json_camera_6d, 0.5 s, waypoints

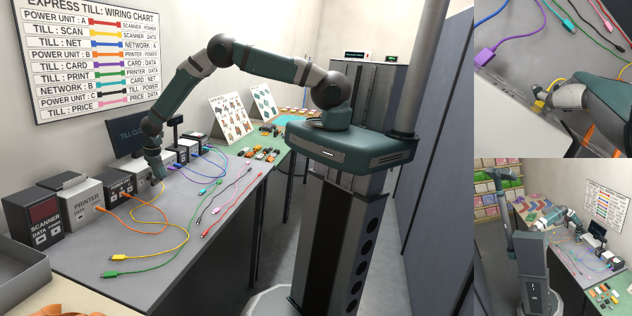R -342 93 1121, -61 59 53, 65 75 -9, 0, tips 63 51 109, 19 37 114, 5 37 70. Base. Camera 1343, 5 -93 -36
{"arm": {"position": [-0.342, 0.093, 1.121], "rotation": [0.449, -0.287, 0.846, 0.650, 0.755, -0.089], "gripper": 0.000, "thumb": [0.063, 0.051, 0.109], "index": [0.019, 0.037, 0.114], "middle": [0.005, 0.037, 0.070]}, "base": [0.000, 0.000, 0.000]}

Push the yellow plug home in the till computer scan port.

{"arm": {"position": [-0.320, 0.096, 1.112], "rotation": [0.450, -0.295, 0.843, 0.676, 0.730, -0.105], "gripper": 0.000, "thumb": [0.065, 0.051, 0.109], "index": [0.019, 0.038, 0.115], "middle": [0.005, 0.037, 0.070]}, "base": [0.000, 0.000, 0.000]}
